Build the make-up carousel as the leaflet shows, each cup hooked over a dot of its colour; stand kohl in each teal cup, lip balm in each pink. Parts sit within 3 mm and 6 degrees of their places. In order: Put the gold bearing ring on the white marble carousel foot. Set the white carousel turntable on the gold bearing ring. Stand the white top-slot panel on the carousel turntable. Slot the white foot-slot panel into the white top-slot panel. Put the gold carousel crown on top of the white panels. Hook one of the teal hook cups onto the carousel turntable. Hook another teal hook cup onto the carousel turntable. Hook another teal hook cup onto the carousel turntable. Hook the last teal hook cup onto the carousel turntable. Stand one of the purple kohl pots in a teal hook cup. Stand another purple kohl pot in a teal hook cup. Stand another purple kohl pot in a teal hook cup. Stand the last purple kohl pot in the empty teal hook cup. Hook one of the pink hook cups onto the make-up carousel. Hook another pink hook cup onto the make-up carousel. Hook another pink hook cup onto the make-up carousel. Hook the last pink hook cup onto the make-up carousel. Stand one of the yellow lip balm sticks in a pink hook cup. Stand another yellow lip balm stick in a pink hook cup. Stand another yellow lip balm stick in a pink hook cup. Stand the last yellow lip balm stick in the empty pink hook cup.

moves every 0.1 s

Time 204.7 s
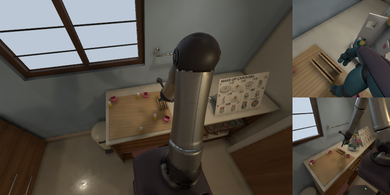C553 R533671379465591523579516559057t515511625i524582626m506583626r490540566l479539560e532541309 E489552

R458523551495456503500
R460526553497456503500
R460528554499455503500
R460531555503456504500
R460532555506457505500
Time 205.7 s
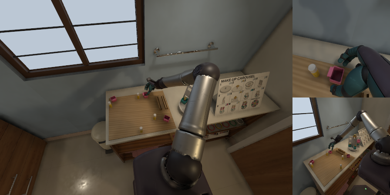C553 R504693414453587485489511599057t515511625i524582626m506583626r490540566l479539560e564582339 E489552

R498505508503496503500
R500501503502499502500
hold
hold
hold
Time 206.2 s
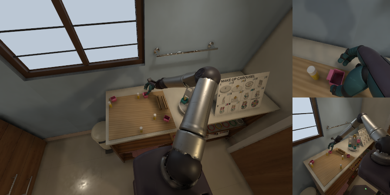C553 R503694415451586486487508599057t515511625i524582626m506583626r490540566l479539560e568588340 E489552

R501506499t500502500i500499500m500498500
R501512498t500507499i499497499m500496499r500500498l500501498
R501520498500500499500t500502500i500499500m500499500r499500500l500500499
R500523499t500506500i500496500m500496500r500500499l500500499
R500522499t500499500i500499500m500499500r500500501l500500501
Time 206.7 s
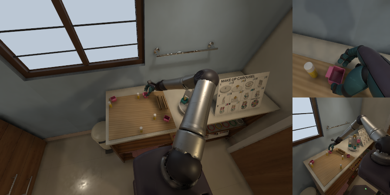C553 R503700415451586486487509599048t515516625i524579626m506579625r490540565l479539559e568592341 E489552

R500520498t500504500i500494500m500494500
R500512499t499504500i500495500m500495500
Ri500495500m500495500
Rt500499500i500495500m500499500
R500501499t500503500i500499500m500499500
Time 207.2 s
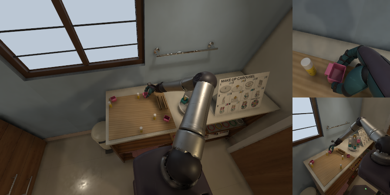C553 R503704415452586486487509599042t515517625i524573626m506575625r490540566l479539560e569596342 E489552

Rt500508498i499498499m500497499r500500498l500500498
Rt501514498i499496499m500495499r500500497l501500497
Rt501512498
Rt501512498i500494499m500494498r500500497l501501497
Rr500500497
Rl500500498
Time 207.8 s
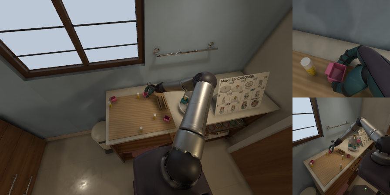C553 R503705415452586486487509599040t515519624i524573625m507574625r490540561l479540555e569597343 E489552

R503496499499500500500m499494499r500500497l500500498
R509491499498500499500
R519483500495499498500r500501497l500501498
R531476500492499497500
R545470500489499497500
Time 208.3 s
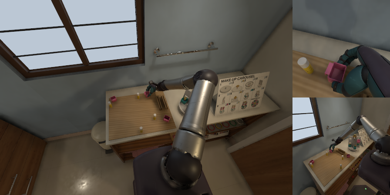C553 R508701415453586482487513598040t515519624i524573625m506574625r490541558l478541553e568591341 E489552

R556466500486500497500t500511498r500501499l500501498
R566463500487498498500
R571462501492495498500
R573461502497490498500r499501499
R574462502502486498500
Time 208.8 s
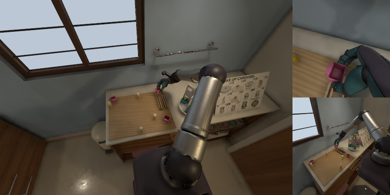C553 R533687415457585469483527595040t515519624i524573625m506574625r490542557l478542551e570582336 E489552

R573462503505484498500
R573462503507483498500
R574463501508482499500
R574464499508481500500
R574468492507480502500
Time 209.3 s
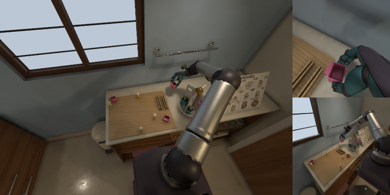C553 R560674416466588467464520591040t515519624i524573625m506574625r490542556l478542551e581584331 E489552

R573472484506480504500
R566479475504481506500
R555488467502483508500
R539495464500486509500
R525501467498489508500
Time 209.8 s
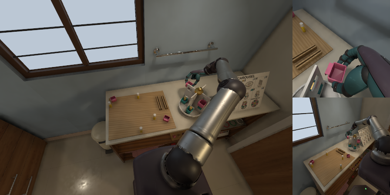C553 R588665407468588464439510579040t515519624i524573625m506574625r490542556l478542551e591595327 E489552

R514502475498493506500
hold
R501501493
hold
hold
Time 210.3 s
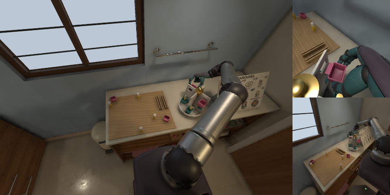C553 R591665401466585461434508575040t515519624i524573625m506574625r490542556l478542551e593598326 E489552

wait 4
R499498498
hold
hold
hold
R499499499
hold
R498499499
R496499498501500499500
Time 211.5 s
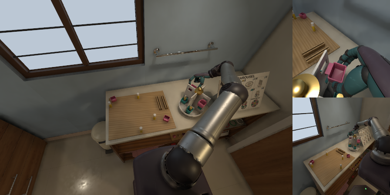C553 R591665401466585461434508575040t515519624i524573625m506574625r490542556l478542551e593597326 E489552

R494499497502500498500
R493498495502500497500
R493499494502501498500
R493498493502502499500
R494499493502502501500
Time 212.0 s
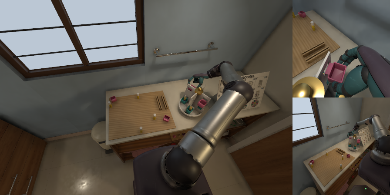C553 R589665400468587463435508575040t515519624i524573625m506574625r490542556l478542551e594592323 E489552

R495499493503502502500
R495499494504501503500
R496500496504500504500
R497501497505499504500
R497502498504498503500
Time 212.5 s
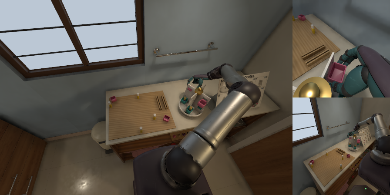C553 R588665399464587467435502576040t515519624i524573625m506574625r490542556l478542551e596590320 E489552

R497503498502497502500
R497504498500496500500
R497504499498496499500
R498505499496497497500
R498505500495498496500
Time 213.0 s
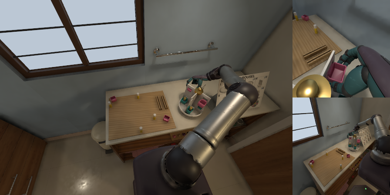C553 R587667398465587466432501573040t515519624i524573625m506574625r490542556l478542551e596592321 E489552

R499506499495499496500
R499506499496500497500
R499505499497500499500
hold
R500501499499500500500
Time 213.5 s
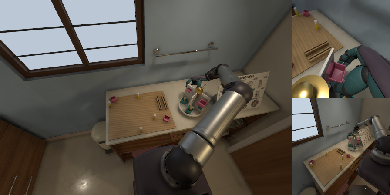C553 R587670398468586461432507572040t515519624i524573625m506574625r490542556l478542551e594594324 E489552

hold
hold
R499499498t501510498i499495499m500494498r500501500
R499498498t500505500i499498500m500497500
Rt500499500i500501500m500501500r500499500
R499498499t500498500i500503500m500503500r500499500
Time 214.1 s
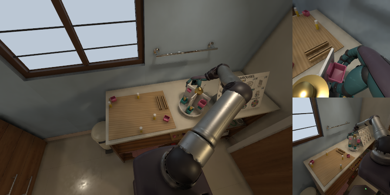C553 R587670398468586460432508572041t515518624i523574625m506575626r490543556l478542551e594594324 E489552

Rt500496500i501505500m500505500
Rt500494500i500507500m500507500r500499502l500499501
Rt500495500i500505500m500505500r500499506l501498505
Rl500499504
R499498499l501498504
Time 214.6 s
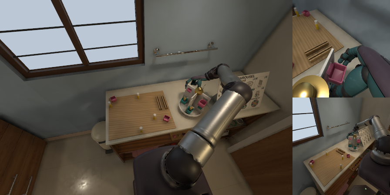C553 R587669398468586460431508572055t515512624i524581625m506582625r490541562l478540555e594594324 E489552

R501493501r500500502l500499504
R503484503500500499500r500500502l501499504
R500470506500498497500r500500502
R493457507499496493500t500499500i500501500m500501500r500500502
R476448502498492489500r500500502
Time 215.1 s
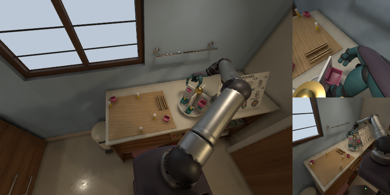C553 R587660400472587459430511571056t515511624i524582625m506582625r490541565l479539559e592591325 E489552

R459448492497489486500
R445469475496489486500i500501500
R440496459497491489500
R441524448499492492500
R445540443501492494500
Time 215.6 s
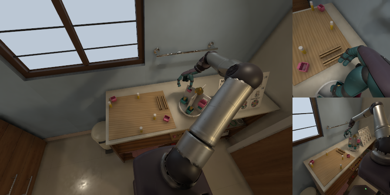C553 R567655389493588454424525560057t515511624i524583625m506583625r490541566l479539559e582568320 E489552

R450551443504491496500
R454557443507489497500
R460562445509488497500
R463564447511487497500
R466561453511488496500
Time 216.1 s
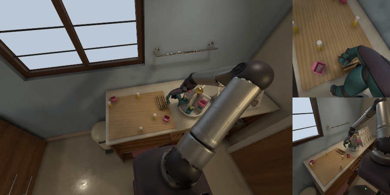C553 R552676369503592461418524552057t515511624i524583625m506583625r490541566l479539559e582562314 E489552

R470555460511489496500
R475544470509493495500
R480534479507496495500
R487521487505498496500
hold
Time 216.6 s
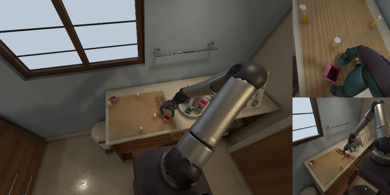C553 R542695358512595473414524546057t515511624i524583625m506583625r490541566l479539559e582566318 E489552

R498503497
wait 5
R500500500
hold
hold
hold
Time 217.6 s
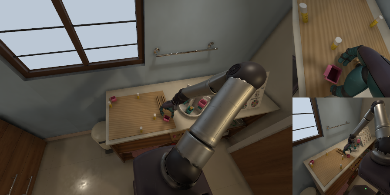C553 R542695358513596474414524546057t515511624i524583625m506583625r490541566l479539559e582566318 E489552

R500509498t500503500i500497500m500497500
R501519497t500505500m500498500
R501527497500499500500t500503500m500497500
R500527498t500504500i500498500m500498500
R500519499t500504500i500495500m500495500
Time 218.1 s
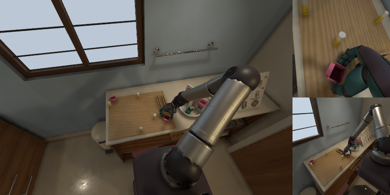C553 R542703357513596473414524545049t515515624i524579625m506579625r490541566l479539559e583572321 E489552

Rt500501500i500499500m500499500
R500503499t500505499i500497500m500497499r500500499
Rt500504500i500495500m500495500r500500501
Ri500495500
Rt500501500i499500500m501500500r500500501
Rt501507499i499500500m500500499r500500499l500500499
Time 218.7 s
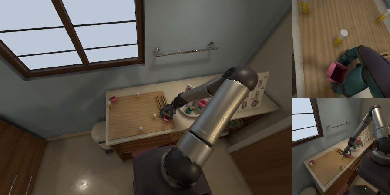C553 R542705357513596474414524545043t515517624i524575625m506575626r490541566l479539559e584574323 E489552

Rt501512498i500498499m500498498r500500497l500500497
Rt501512498i500496499m499495499l501500497
Ri500494499m500494499r500500497
R501494499500502500500r500500497l501501497
R502485500499505501500t500510499
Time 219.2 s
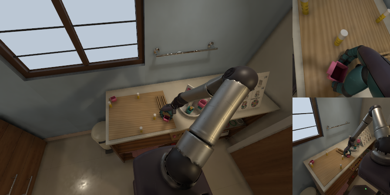C553 R542705357513596474414524545041t516520624i524576625m507576625r490540562l479539556e584573322 E489552

R505470501499511502500r500500497
R508455502498517503500r500500497l500500498
R513440503498524504500
R519428504498529505500r500501497l500501498
R525420504498533505500
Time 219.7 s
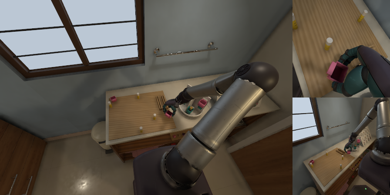C553 R546687358502595470427522564041t515519624i524576625m507576625r490541558l479540552e583560310 E489552

R531418505499533505500
R536418506499533505500
R542421508499531504500r499501499l500501499
R549425509500530502500
R555430511500528501500
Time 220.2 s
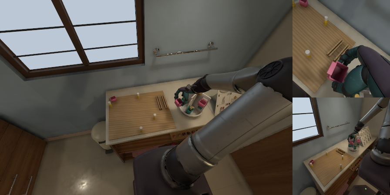C553 R560655362484595472461519590041t515519624i524576625m507576625r490542556l478541551e573542288 E489552

R562438512500528499500
R568445515499530499500
R574458518498533498500
R579473522496536497500
R580492526495538496500
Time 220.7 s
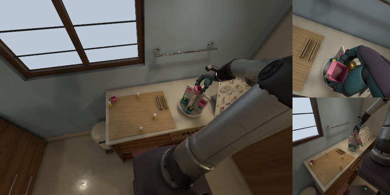C553 R583635368475595479497521598041t515519624i524576625m507576625r490542556l478542551e567538283 E489552

R579512528494539496500
R569533529495539496500
R555552529496539496500
R536563526498535496500
R517566521499530496500
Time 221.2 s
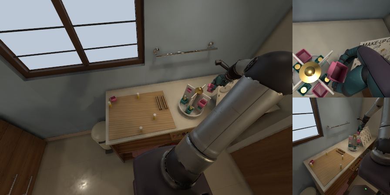C553 R612647380470595488552527581041t515519624i524576625m507576625r490542556l478542551e573546299 E489552

R502559514501522496500
R493547509501515496500
R492532504501509497500
R494518501
hold
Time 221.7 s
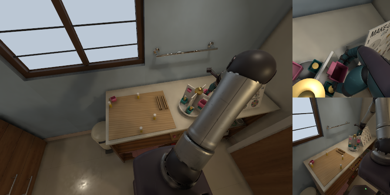C553 R613665385471596495570524568041t515519624i524576625m507576625r490542556l478542551e571552311 E489552

R498502499501501499500
R499500499
Rt501511498m499494499r500501499
hold
hold
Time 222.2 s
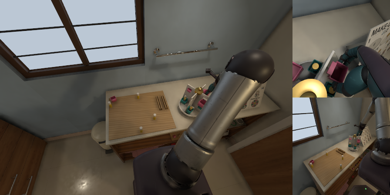C553 R612665385472596496570523567041t515519624i524576625m506576625r490542556l478542551e571552311 E489552

R498500500499500499500
R496500502
R494499504
R494499504499501499500
R494499504500502498500
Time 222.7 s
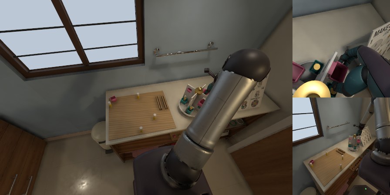C553 R611665386473596495571523567041t515520624i524576625m506576625r490543556l478542551e569552313 E489552

R494499504501502498500
R494499503502502497500
R495499502504501496500
R496500501504499496500
R497501501504498496500
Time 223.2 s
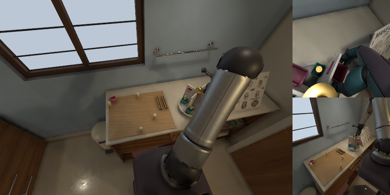C553 R609665388476597498573519566041t515520624i524576625m506576625r490543556l478542551e566552314 E489552

R498503501503497497500
R499504501502497498500
R500504501500496500500
R500504500498496502500
R500505500497497504500
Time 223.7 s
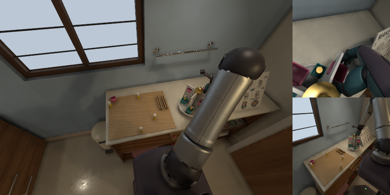C553 R609667389479598500571515569041t515520624i524576625m506576625r490543556l478542551e567552314 E489552

R500506499497499505500
R500506499497500505500
R500505499498500504500
R500504499499500503500
hold
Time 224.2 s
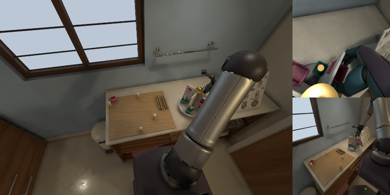C553 R609670389473596495568522570041t515520624i524576625m506576625r490543556l478542551e571555314 E489552

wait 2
R499499499t500508499i500496500m500496499
R499498499t500503500i500499500m500499500
Rt500499500i500501500m500501500
Rt500497500i500503500m500503500
Rt500495500i500505500m500505500
Rt500493500i500506500m500505500r500498504l500499504
